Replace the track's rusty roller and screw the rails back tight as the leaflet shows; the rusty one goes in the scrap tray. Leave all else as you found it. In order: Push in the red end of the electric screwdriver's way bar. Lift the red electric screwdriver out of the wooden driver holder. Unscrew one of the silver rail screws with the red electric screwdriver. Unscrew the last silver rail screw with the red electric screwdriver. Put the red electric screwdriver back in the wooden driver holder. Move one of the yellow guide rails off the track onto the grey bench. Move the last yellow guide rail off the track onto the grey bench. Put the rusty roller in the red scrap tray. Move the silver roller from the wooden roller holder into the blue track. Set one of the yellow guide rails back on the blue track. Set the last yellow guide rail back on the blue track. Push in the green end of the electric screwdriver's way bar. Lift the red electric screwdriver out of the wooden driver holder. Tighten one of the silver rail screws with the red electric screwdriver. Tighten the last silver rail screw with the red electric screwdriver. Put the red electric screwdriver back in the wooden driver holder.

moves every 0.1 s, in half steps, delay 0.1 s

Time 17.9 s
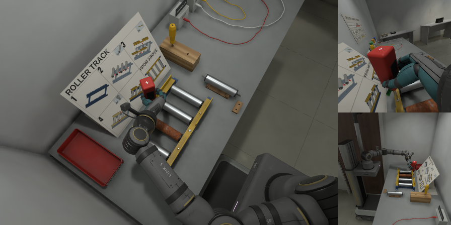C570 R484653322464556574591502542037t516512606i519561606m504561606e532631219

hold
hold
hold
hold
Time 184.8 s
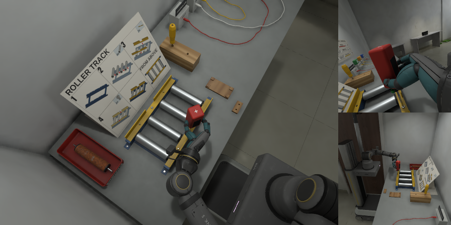C570 R521653296479542588595487529036t516517604i519566607m499565609e556638185

hold
R499510504
hold
hold
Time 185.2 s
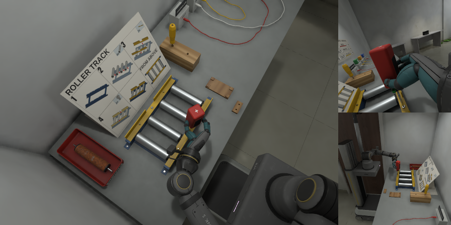C570 R521654296477542588594487530036t515518604i519568607m500566609e556638185

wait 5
R499510504
hold
hold
R500506504497498501500
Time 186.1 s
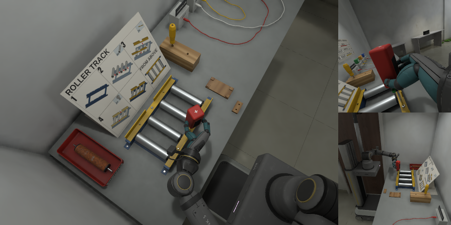C570 R521654296477542588594487531036t515518604i519567607m500566609e556638184

R500502504497492501500
R502500505498488499500
R503498503500486500500
R503496503500484500500
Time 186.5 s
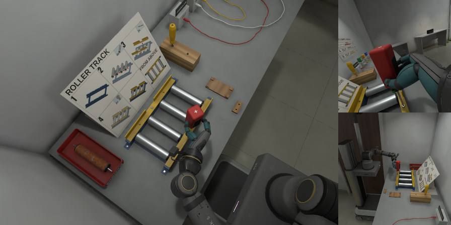C570 R521653296472543586592488537036t514518604i518567607m499566609e558637183

R501494503500486500500
R501492503
R501490503500496500500
R501488503
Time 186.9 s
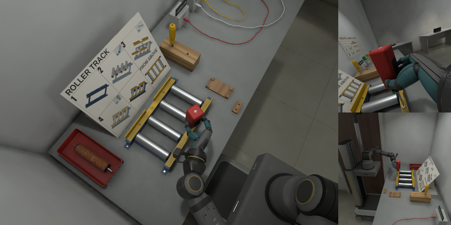C570 R521652296465543584589487543036t513517604i517566607m498565609e560636181

R501484503
R500468504
R498454512499498502500
R490452543499492502500
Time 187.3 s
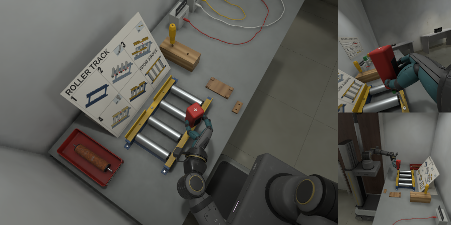C570 R521649296465543583589488544036t513517604i517566607m498565609e560635181

R479460578500484500500
R472468607500478500500
R468472621501474503500
R473476625501474503500
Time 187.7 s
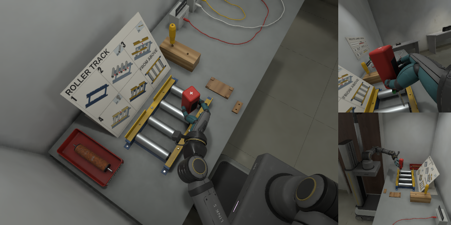C570 R516642312456543579584488554036t513517604i517566607m498565609e549626189

R481478628501474503500
R493482630501478503500
R506486633501480503500
R515490632502484501500
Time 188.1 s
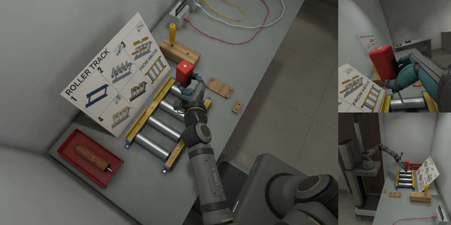C570 R513639331446543573577489563036t513517604i517566607m498565609e540617202

R522492631502486501500
R525492630500486500500
R525492630499486502500
R525490630499486502500
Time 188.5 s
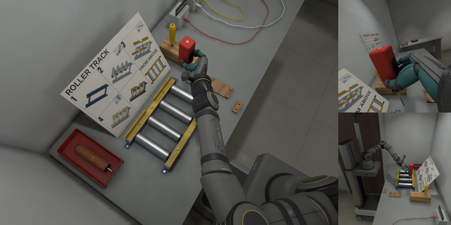C570 R517638353441543568571488569036t513517604i517566607m498565609e535604224

R525490630501486503500
R525490625502488501500
R524490616502488501500
R518496597500490500500
